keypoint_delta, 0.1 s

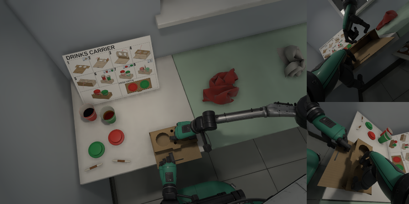R 90 984 263, 9 100 0, -100 9 -2, 30, tips 16 15 107, 16 78 108, 6 43 74, -10 40 66, -21 39 60. L 27 1052 170, -2 83 56, 3 56 -83, 30, tips 16 -16 107, 16 -78 107, 6 -43 74, -10 -40 66, -22 -39 60. Base. Camera 1035, -5 90 42, 100 5 0

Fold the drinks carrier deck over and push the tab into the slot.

R500501503504501501495501495t500500500i499501501m500500500r500500500l500500500 L500505500499498502500504495t500500500i500502500m499500502r500500499l500501500 B500500500
